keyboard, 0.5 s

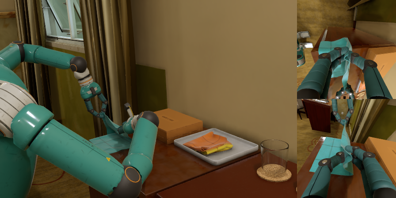R -122 439 1240, -40 35 84, 82 -26 50, 0, tips 0 -2 145, 12 5 147, -12 4 148. L -238 431 1407, 29 95 6, 81 -28 51, 0, tips 0 7 146, 12 -2 146, -12 -4 147. Base. Camera 520, -2 26 97, 100 7 0

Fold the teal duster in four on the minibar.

R> a32 f22 s16 i2 l3 L> a35 f29 s18 i3 l5
